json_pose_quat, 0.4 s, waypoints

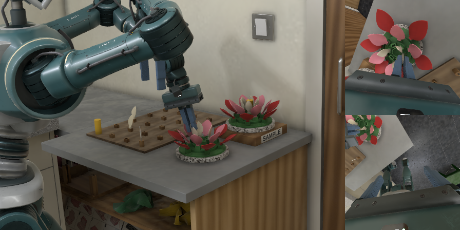R 322 -144 1148, 0 0 -100, 0 -100 0, 110. L 494 34 944, 19 -16 -97, -74 62 -25, 7. Base. Camera -133 -1489 1472, 34 90 -28, 93 -37 -6
{"right": {"position": [0.322, -0.144, 1.148], "rotation": [0.001, -1.000, 0.001, 0.001], "gripper": 0.110}, "left": {"position": [0.494, 0.034, 0.944], "rotation": [0.052, -0.420, 0.899, -0.113], "gripper": 0.007}, "base": [0.000, 0.000, 0.000]}

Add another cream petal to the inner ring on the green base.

{"right": {"position": [0.321, -0.145, 1.148]}, "left": {"position": [0.493, 0.035, 0.951], "rotation": [0.050, -0.416, 0.901, -0.109], "gripper": 0.019}}
